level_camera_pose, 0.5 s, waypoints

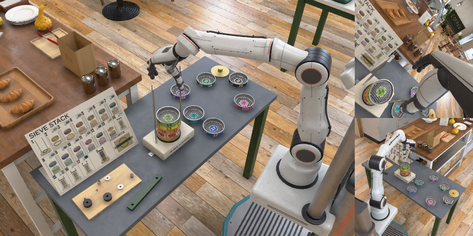R -47 962 1157, 10 99 14, -80 0 60, 121, tips 21 -5 177, 34 137 178, 9 137 178, -14 57 93, -30 56 83. Base. Camera 1303, 0 72 70, 100 0 0
R488740539510599514420500560121t500500500i500500500m500500500r500500500l500500500 B500500500

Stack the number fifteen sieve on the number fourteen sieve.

R506739553509599514416500555121t500501500l501499501
